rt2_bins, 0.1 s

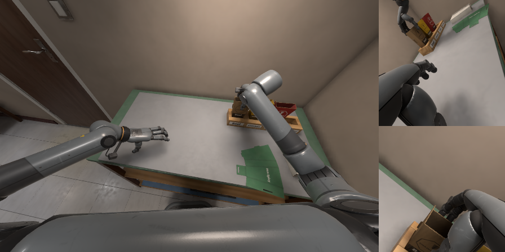R 603 -297 169, 3 -2 -100, 98 -18 3, 63, tips 17 7 124, 27 86 125, 6 86 125, -16 86 121. L 418 169 75, 6 -14 -99, -34 93 -15, 96, tips 16 37 107, 32 -130 106, 6 -131 108, -21 -131 104. Base. Camera 123 -3 631, 59 -2 -81, -4 -100 0

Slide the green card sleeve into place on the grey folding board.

0 128 128 134 128 128 128 89 128 128 128 128 128 128 128 128 128 128 128 128 128 128 128 128 128 128 0 128 128 128 128 128 128 128 128 128 128 128 128 128 128 128
